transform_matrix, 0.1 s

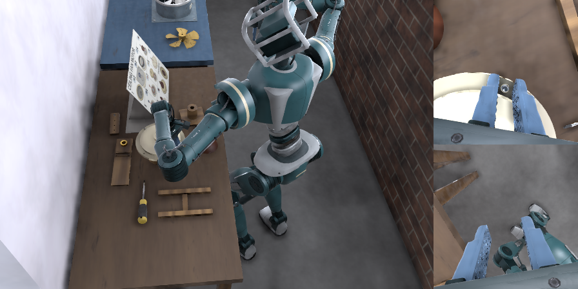R 427 -277 230, 1 1 -100, -66 -75 -1, 36. L 177 379 105, -27 -11 -96, -38 92 1, 17. Base. Camera -716 919 1371, 49 -41 -76, -62 -79 3
right matrix: 0.753 -0.658 0.006 0.427 -0.658 -0.753 0.011 -0.277 -0.003 -0.012 -1.000 0.230; gripper: 0.036
left matrix: -0.882 -0.385 -0.273 0.177 -0.370 0.923 -0.106 0.379 0.293 0.007 -0.956 0.105; gripper: 0.017
base: 0.000 0.000 0.000

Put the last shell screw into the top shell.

left matrix: -0.882 -0.384 -0.272 0.177 -0.369 0.923 -0.107 0.380 0.292 0.006 -0.956 0.108; gripper: 0.023
base: 0.000 0.000 -0.001
